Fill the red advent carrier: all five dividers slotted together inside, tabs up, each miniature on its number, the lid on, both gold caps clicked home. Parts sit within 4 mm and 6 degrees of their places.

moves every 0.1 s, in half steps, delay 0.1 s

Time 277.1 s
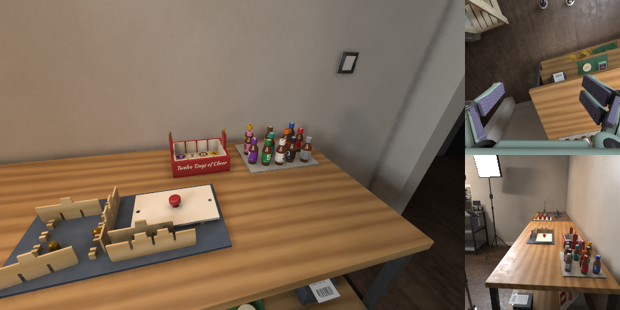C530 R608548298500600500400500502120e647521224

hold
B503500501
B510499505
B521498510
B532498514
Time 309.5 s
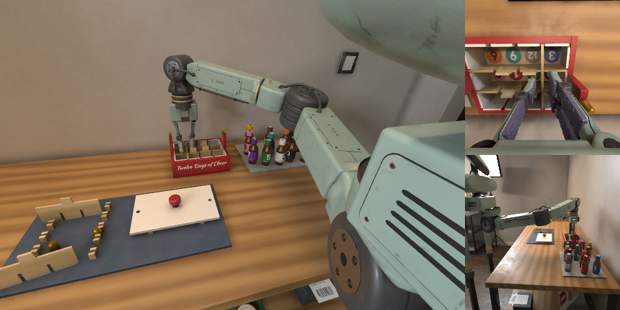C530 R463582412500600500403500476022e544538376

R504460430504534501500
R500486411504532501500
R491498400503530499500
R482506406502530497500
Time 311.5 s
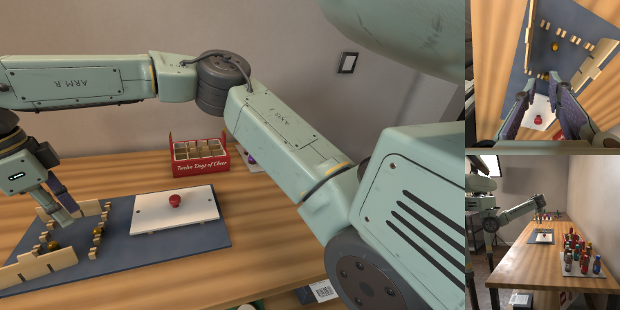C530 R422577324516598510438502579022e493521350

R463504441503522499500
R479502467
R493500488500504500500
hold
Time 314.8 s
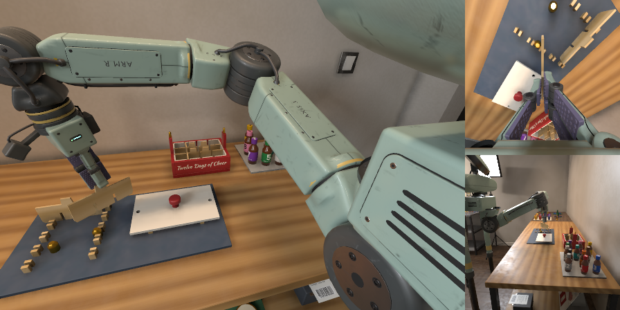C530 R432569344511598516419499559003e512517360

R553486596500470500500
R553486594500470500500
R554486592501470498500
R552486591501470498500
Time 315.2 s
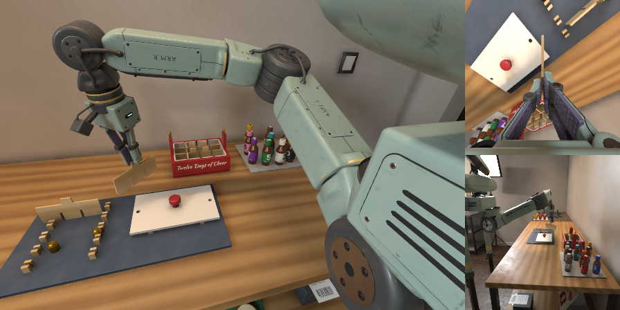C530 R444566364507598518408499539003e528518367

R551486592501470498500
R552486594500470500500
R552486594500470500500
R552488594500470500500
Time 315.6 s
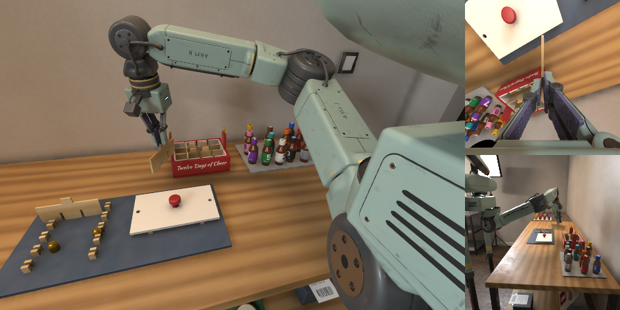C530 R455563384503598520402500518003e542520370

R553486594501468498500
R552486594503468499500
R548494586503468499500
R543508572500470500500
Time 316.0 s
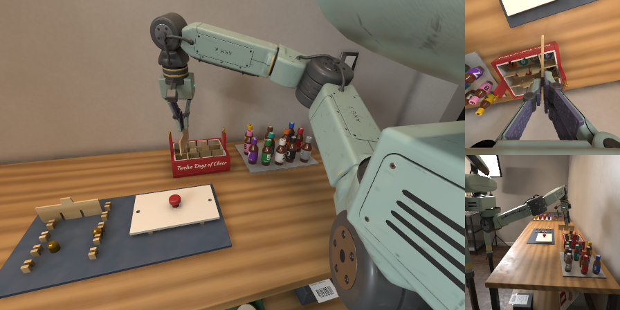C530 R466560403499598520400500496003e552523371

R528528548500472500500
R514546529500478500500
R508546513501486498500
R502524504
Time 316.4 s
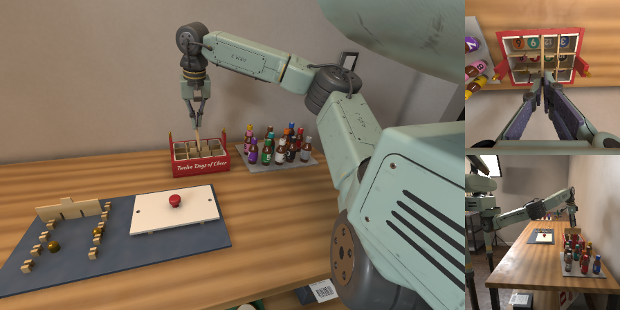C530 R472564414495598519403500477003e558528373

R500504500502498501500
hold
hold
R500508500
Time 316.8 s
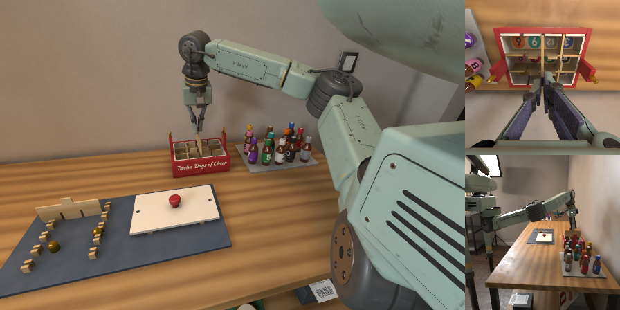C530 R473568415494598520404500473003e559530373

R498516499
R499516502
R499512502
R500510500
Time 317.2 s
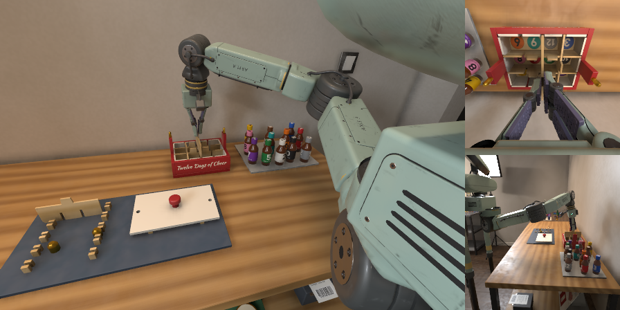C530 R473571416494598520404500473003e559531373

R501514498
R501524498
R500538500
R499544502
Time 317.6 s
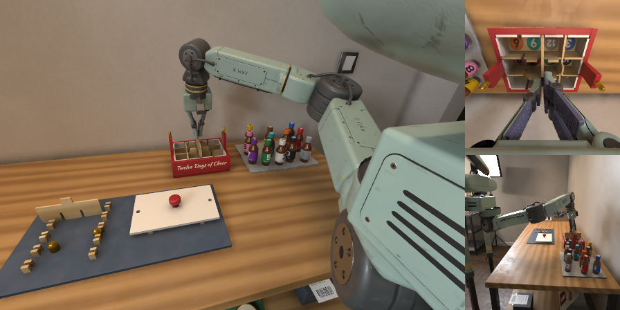C530 R473574415494598520404500473003e560532374

R499540502500498500500
R500526500
hold
hold
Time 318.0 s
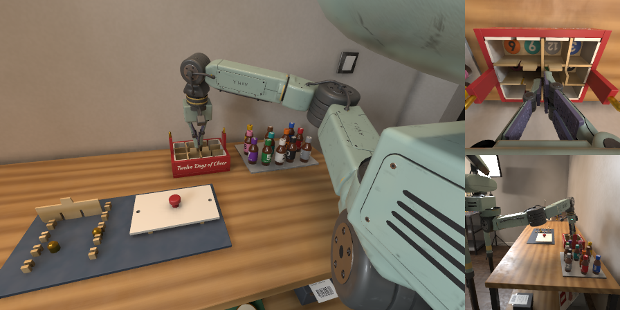C530 R473582416494598520404500472003e561536374

hold
R500500500500500500513
hold
hold
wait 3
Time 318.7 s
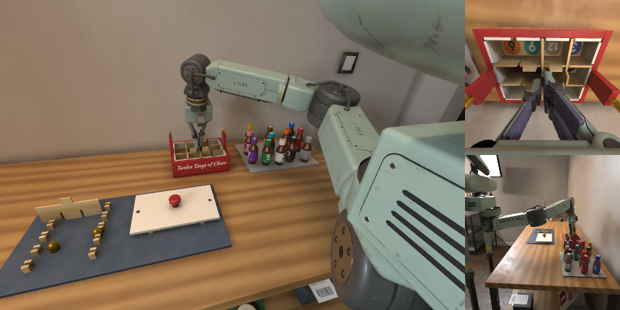C530 R473582416494598520404500472005e561536374

R498500499
hold
R498484499498504499500
R498456499498512499500
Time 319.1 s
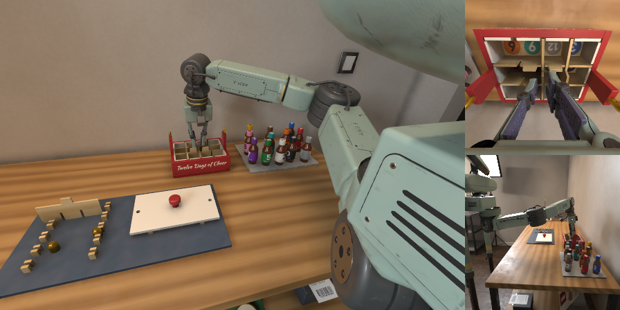C530 R473582415494598520404500472018e561536374

R493442486497520501500
R485456465496530499500
R474478446496536499500
R463496429496538499500
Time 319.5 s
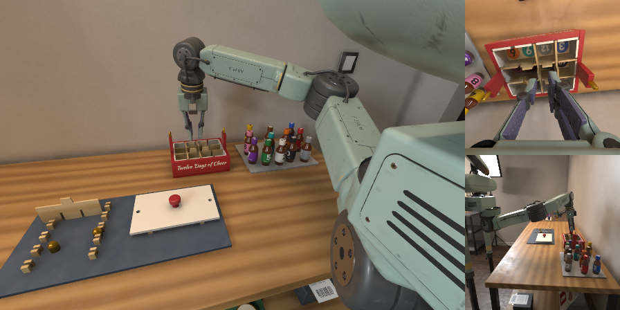C530 R471572411498598518401500489019e557530373

R459506419494538501500
R457508418494538501500
R454508418494538501500
R446508415494540501500
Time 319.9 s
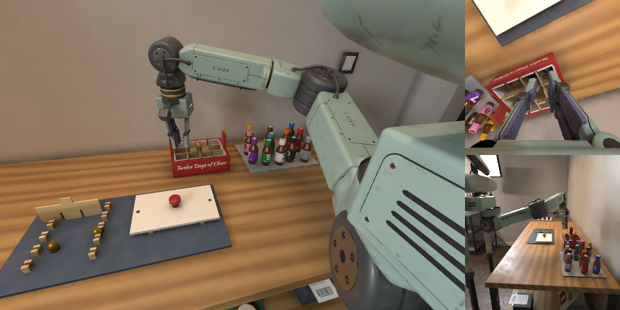C530 R462573394502599515402499517019e550528373

R443508420494540501500
R442508429494538501500
R442508439495538504500
R442506444495538504500
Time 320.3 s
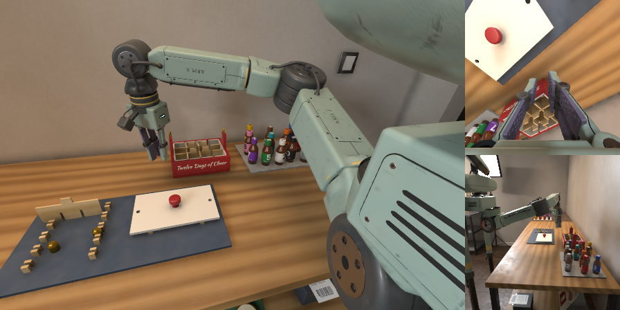C530 R450574378505599510410500544019e538526372

R437506447495538504500
R428506446497538505500
R427508448497538505500
R423508446497540505500
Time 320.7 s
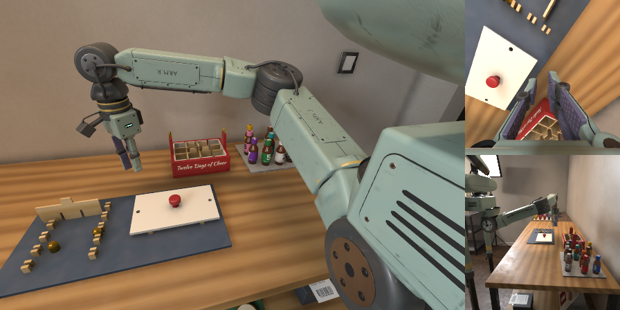C530 R436576366504600506426499568019e525526369

R425508447497538505500
R423508446497538505500
R427506448497538505500
R427506448497538505500
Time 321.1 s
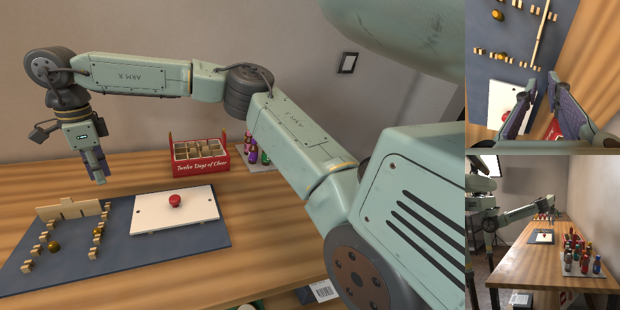C530 R419577355503600502449499586019e509526363

R433506452498534506500
R443506459499528504500
R465504474498518503500
R483502489499508502500
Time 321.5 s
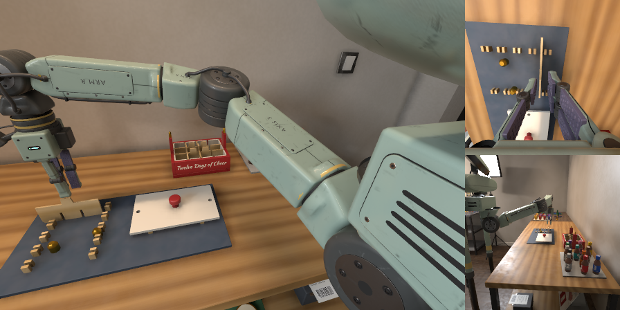C530 R406579345501600500470500595019e496528356

hold
R500500500
hold
hold
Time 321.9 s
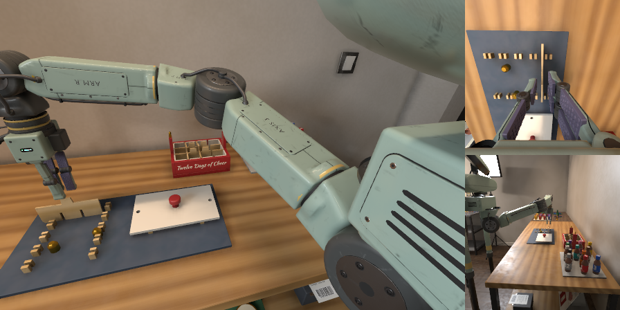C530 R405579344500600500472500596019e494528355

R500514500500500500503
R500528500
R502534501500502500500
R502528501
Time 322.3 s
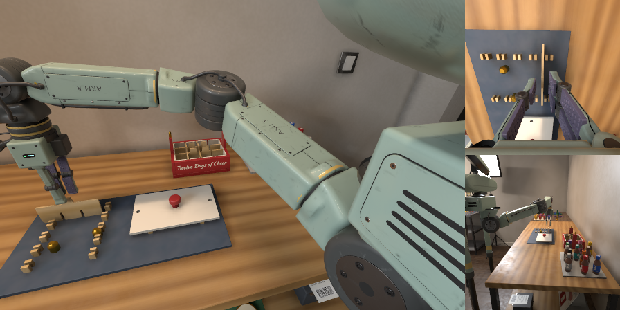C530 R405583344500600500472500596022e494529355

R501518498
hold
hold
hold
R500498500499500502478
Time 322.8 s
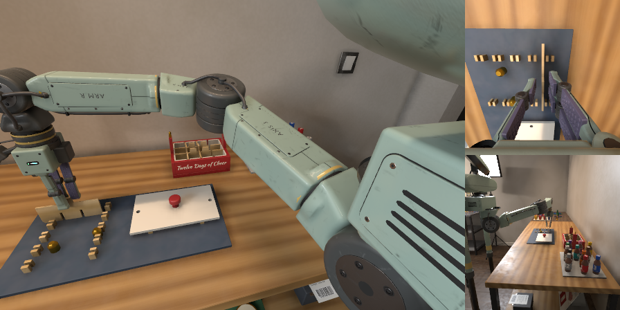C530 R405586344500600500473500596022e495531356

hold
hold
hold
hold
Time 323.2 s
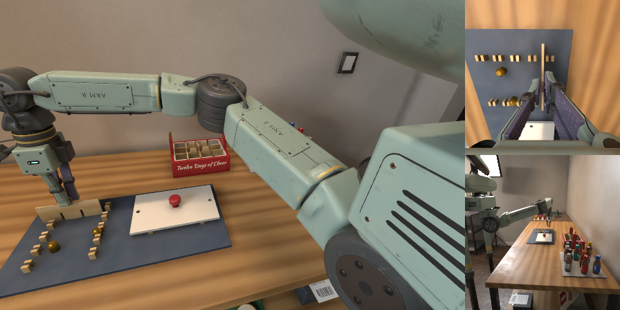C530 R405585344499600500473500596004e495531356

hold
hold
hold
R500486500500502500500
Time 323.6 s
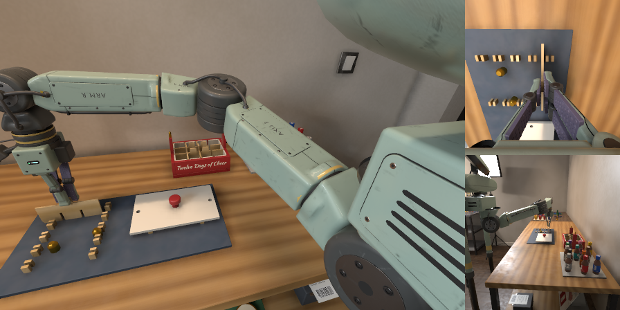C530 R405585344499600500473500596003e495531356

R500456500500504500500
R515442510500512500500
R543452526501524498500
R566472542500532500500
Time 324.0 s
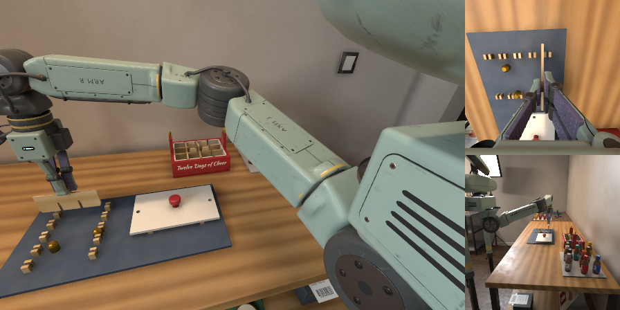C530 R407577346499600500479500598003e496527356

R579482551500536500500e578486541
R584486554498538499500
R586486556499538497500
R586484556499536497500
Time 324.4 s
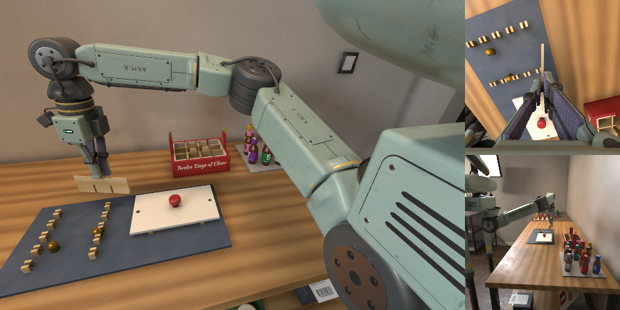C530 R424573356499600500506500600003e512524364

R586484556498536499500
R586486556498536499500
R587486554500538500500
R584486554501538498500
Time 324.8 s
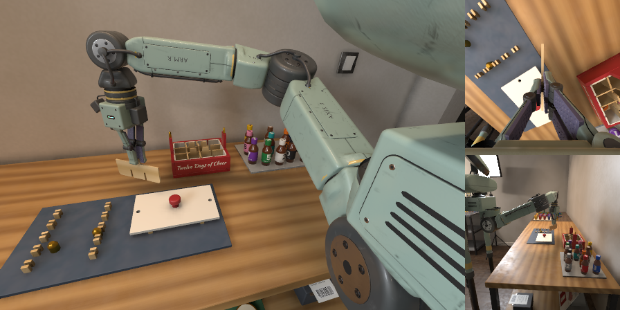C530 R442570368499600500532500595003e530520368

R578488553499536497500e569514513
R571488553498534499500e560524514
R565490554500536500500
R562488562501536498500
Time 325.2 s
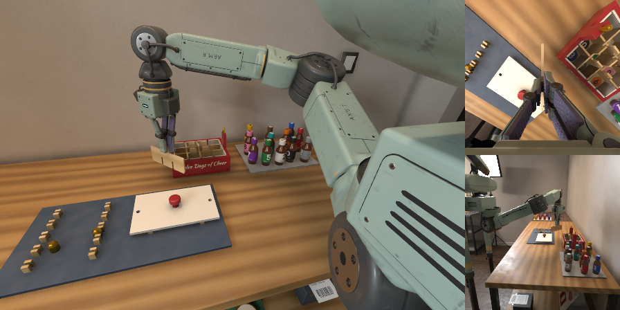C530 R459567379499600500556501583003e546521371

R561486570501534498500
R559486581500532500500
R556486589500534500500
R552484591501536498500
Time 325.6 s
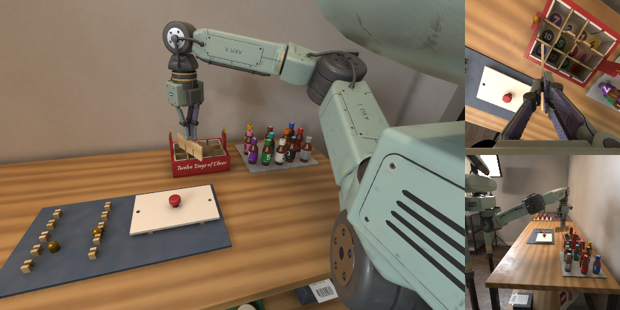C530 R471564395499600500575501566003e556520370

R546486589501536498500
R538496579501536498500
R531514565500536500500
R520530545503532499500
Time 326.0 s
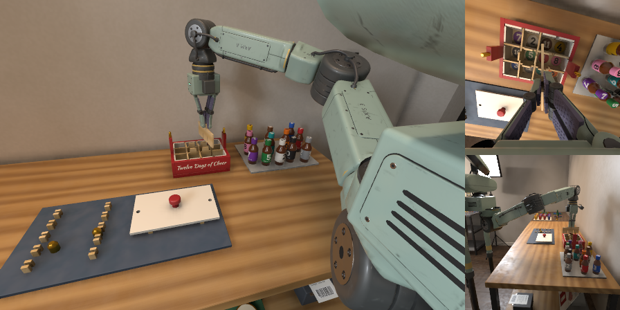C530 R481563413500600500590500544003e558520370

R513546528503528499500
R505540511502518501500
R502522504500508500500
hold
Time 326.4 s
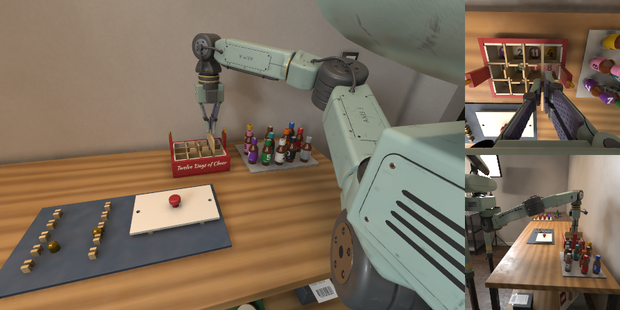C530 R483571418500600500596500527003e559523371

hold
hold
R498508499
R499516497
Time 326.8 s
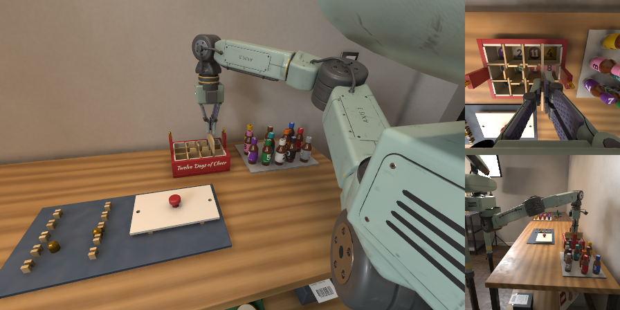C530 R483571418500600501596500527003e559523371

R499518497
R500514500
R499512502
R500514500
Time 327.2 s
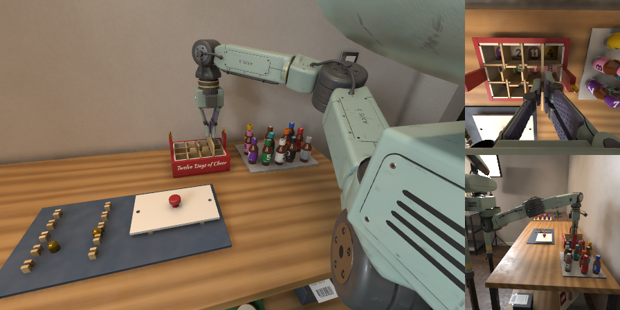C530 R483574418500600501596500527003e560524371

R500524500
R500536500
R500542500
R500540500
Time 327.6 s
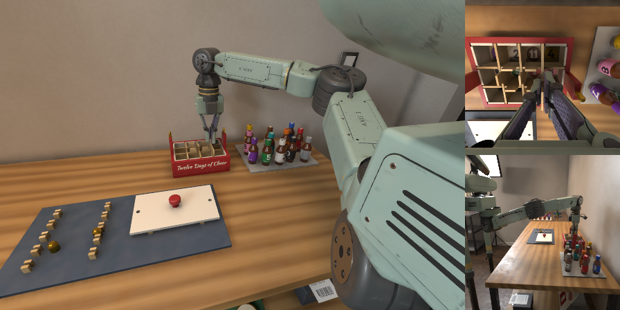C530 R483580418500600500596499527003e560527372

R500526500
hold
hold
R500500500500500500524
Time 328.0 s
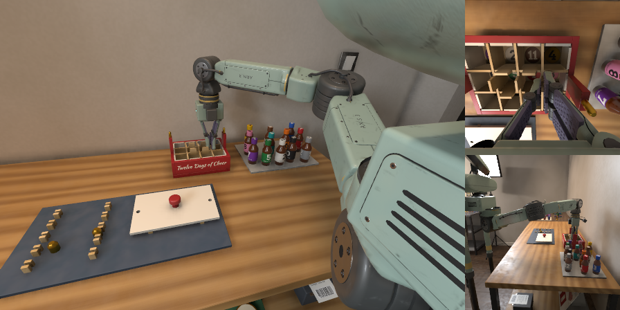C530 R483584418500600501596500527003e561529372

hold
hold
hold
hold
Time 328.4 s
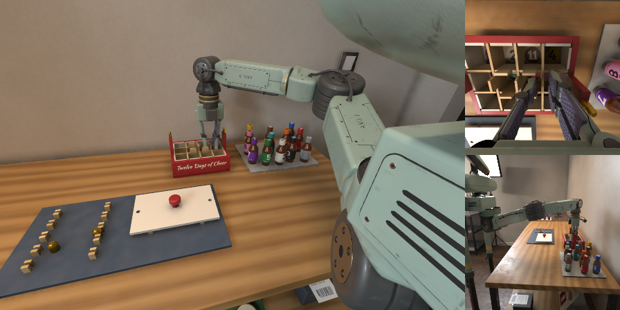C530 R483585418500600501596499527026e561529372

hold
R500494500
R500470500500496500500
R500440500500490500500
